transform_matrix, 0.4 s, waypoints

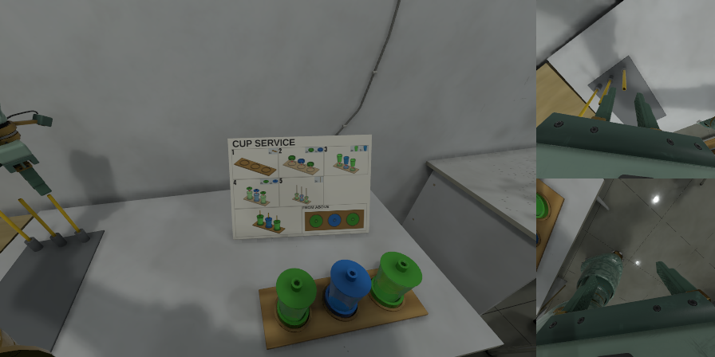R 324 -335 236, 0 -1 -100, -4 -100 1, 102. L 285 706 217, 1 -1 -100, -10 -99 1, 34. Base. Head 27 37. Camera 183 40 540, 71 36 -60, 46 -89 0
right matrix: 0.999 -0.045 0.003 0.324 -0.045 -0.999 -0.014 -0.335 0.004 0.014 -1.000 0.236; gripper: 0.102
left matrix: 0.994 -0.105 0.012 0.285 -0.104 -0.994 -0.012 0.706 0.013 0.011 -1.000 0.217; gripper: 0.034
base: 0.000 0.000 0.000
head: 0.473 0.648

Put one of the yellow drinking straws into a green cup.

right matrix: 0.999 -0.045 0.004 0.324 -0.045 -0.999 -0.014 -0.336 0.004 0.014 -1.000 0.236
left matrix: 0.995 -0.103 0.010 0.286 -0.103 -0.995 -0.012 0.710 0.011 0.011 -1.000 0.168
